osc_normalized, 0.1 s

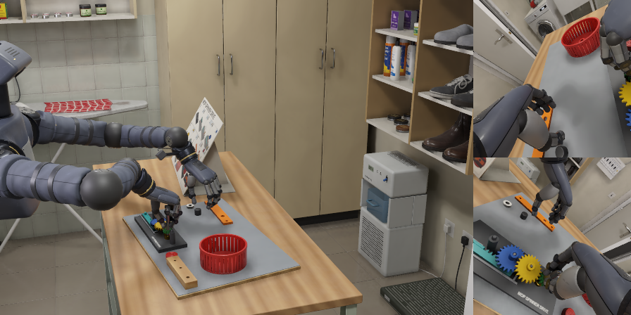R 497 -79 74, 5 1 -100, 96 29 5, 2, tips 15 36 124, 24 52 126, 6 55 125, -10 43 56, -22 41 51. L 616 43 78, 0 0 -100, -71 71 0, 45, tips 15 -17 124, 21 -77 126, 4 -77 125, -12 -78 122, -27 -80 109. Base. Camera 399 -1708 828, 18 93 -32, 98 -19 -1

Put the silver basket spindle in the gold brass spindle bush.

[0.000, 0.000, 0.000, 0.000, 0.000, 0.000, 1.00, 0.001, -0.031, 0.009, 0.005, 0.014, 0.006, 0.001, 0.014, 0.007, 0.000, 0.000, 0.000, 0.000, 0.000, 0.000, 0.000, 0.000, 0.000, 0.000, 0.000, 0.000, 0.06, 0.000, 0.000, 0.000, 0.000, 0.000, 0.000, 0.000, 0.000, 0.000, 0.000, 0.000, 0.000, 0.000, 0.000, 0.000, 0.000, 0.000, 0.000]
